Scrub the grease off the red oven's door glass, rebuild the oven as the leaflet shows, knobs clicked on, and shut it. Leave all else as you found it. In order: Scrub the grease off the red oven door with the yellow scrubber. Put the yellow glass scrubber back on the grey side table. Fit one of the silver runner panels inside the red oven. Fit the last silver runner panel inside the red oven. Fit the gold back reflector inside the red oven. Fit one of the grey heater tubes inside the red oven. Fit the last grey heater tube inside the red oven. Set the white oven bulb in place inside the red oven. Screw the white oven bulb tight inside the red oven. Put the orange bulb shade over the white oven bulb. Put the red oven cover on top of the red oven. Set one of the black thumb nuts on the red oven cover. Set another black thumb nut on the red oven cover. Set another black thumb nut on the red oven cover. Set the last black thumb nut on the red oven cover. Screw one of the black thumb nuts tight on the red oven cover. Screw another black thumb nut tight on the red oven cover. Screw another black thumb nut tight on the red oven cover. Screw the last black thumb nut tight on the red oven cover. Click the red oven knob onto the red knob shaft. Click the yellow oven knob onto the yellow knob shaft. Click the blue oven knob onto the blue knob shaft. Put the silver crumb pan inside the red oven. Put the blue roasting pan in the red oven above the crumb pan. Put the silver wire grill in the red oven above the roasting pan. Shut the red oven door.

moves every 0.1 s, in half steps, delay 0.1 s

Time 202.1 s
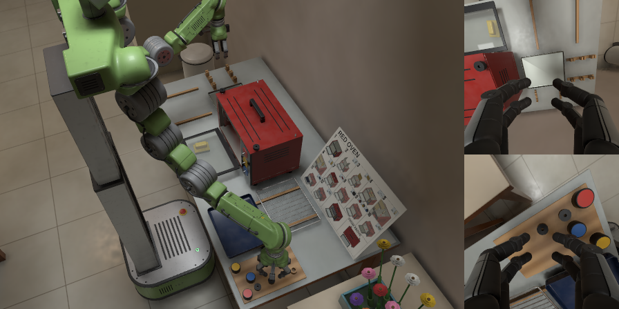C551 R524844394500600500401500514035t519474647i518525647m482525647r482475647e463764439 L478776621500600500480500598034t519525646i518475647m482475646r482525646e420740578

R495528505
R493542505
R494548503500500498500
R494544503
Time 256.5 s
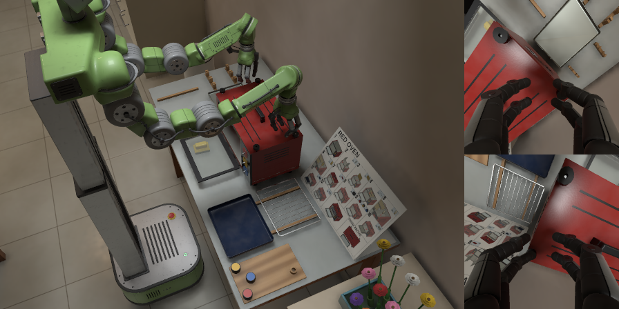C551 R537785509500600500428500570034t518475646i518525647m482524646r482475647e466741481 L505785588500600500541500591034t518525646i518474647m482475647r482525647e431742567

B454499501
B466500500
L511508504 B482501499
hold
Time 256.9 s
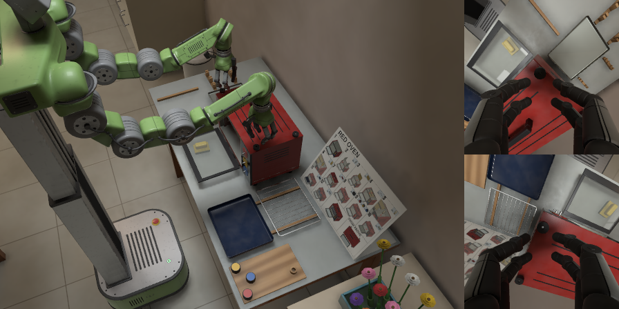C551 R517785501500600500428500569034t518475646i518525647m482524646r482475647e449740474 L484784579501600500541500591034t518525646i518474647m482475647r482525647e414742560

hold
hold
hold
hold
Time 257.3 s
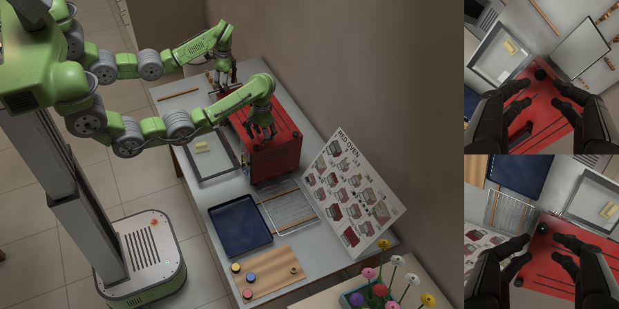C551 R518786501499600500428500570034t518475646i518525647m482524646r482475647e448740473 L486786580500600499541500591034t518525646i518474647m482475647r482525647e413742559

hold
hold
hold
hold
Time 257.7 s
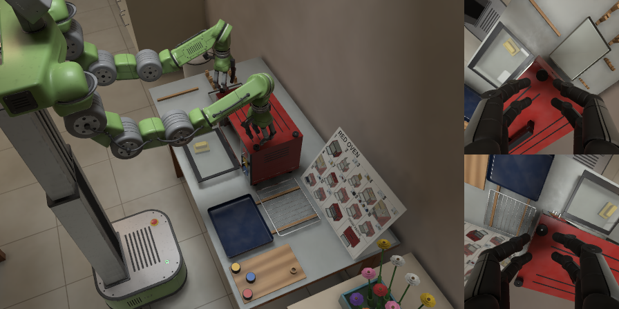C551 R517785501500600500428500570034t518475646i518525647m482524646r482475647e447741473 L484785579501600500541500591034t518525646i518474647m482475647r482525647e412742559

hold
R498500498500486500500 L498500500500488500500
R491498496500468500500 L492498500500472500500
R489500494500446500500 L488500502500452500500
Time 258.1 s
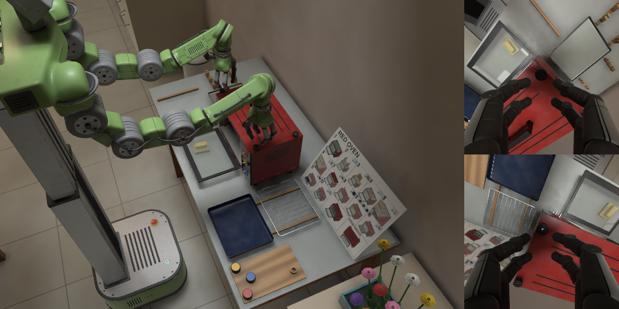C551 R518786501499600500426500567034t518475646i518525647m482524646r482475647e447740473 L485785580500600500538500592034t518525646i518474647m482475647r482525647e412742559

R489502494500426500500 L489502504500434500500
R489504494500406500500 L491504506500416500500
R488506492500394500500 L491506506500402500500
R488506492500388500500 L489506508500396500500
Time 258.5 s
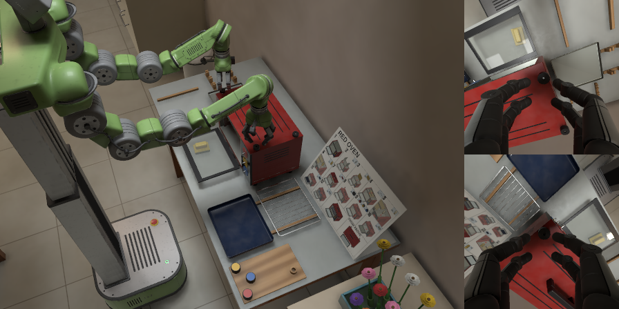C551 R516787500500600500402500521034t518475646i518525647m482524646r482475647e445740472 L483786581500600500493500600034t518525646i518474647m482475647r482525647e411745559

R488506492500386500500 L489506506500396500500
R488504492500386500500 L487506507500394500500
R488504492502386500500 L487506507500394500500
R486504492500386500500 L487506507500394500500
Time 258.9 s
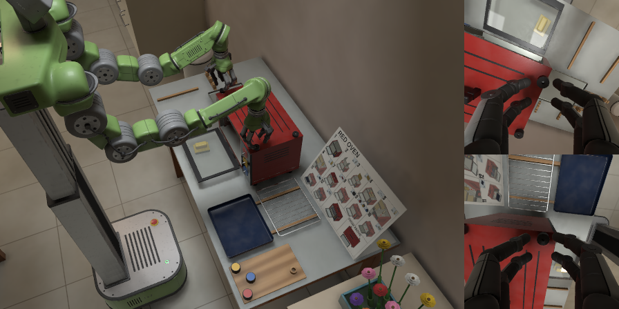C551 R514788498500600500419500442034t518475646i518525647m482524646r482475647e442738471 L482788582500600500425500566034t518525646i518474647m482475647r482525647e411749560

R486506492500386500500 L489506506500394500500
R488506492500386500500 L489508506500394500500
R488510492500392500500 L489510508500400500500
R491512494500406500500 L489512506500414500500
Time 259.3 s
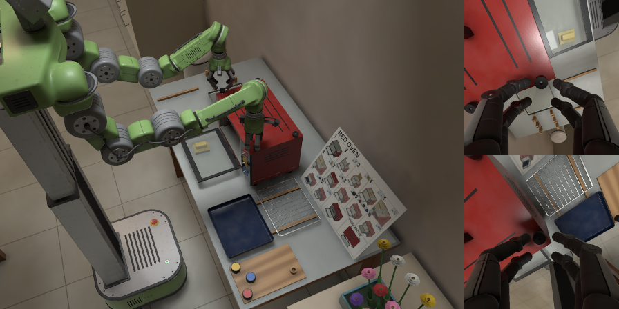C551 R512790497500600500490500401034t518475646i518525647m482524646r482475647e439736469 L480790584500600500400500494034t518525646i518474647m482475647r482525647e410752561

R491516494500422500500 L491516504500430500500
R493524495500448500500 L492522502500454500500
R495528497500474500500 L494524501500478500500
R498518498500490500500 L498516498500492498500
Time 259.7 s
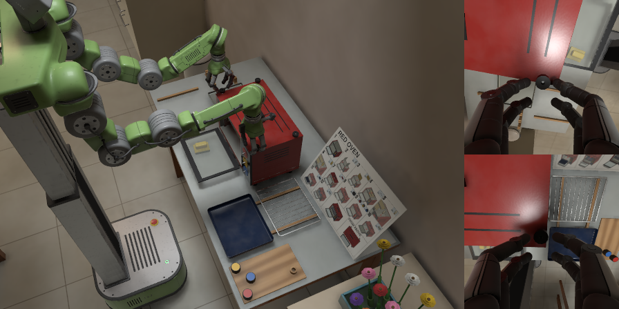C551 R510794496500600500545500411034t518475646i518525647m482524646r482475647e438736469 L478794585500600500416500445034t518525646i518474647m482475647r482525647e409755561

hold
hold
hold
hold
hold
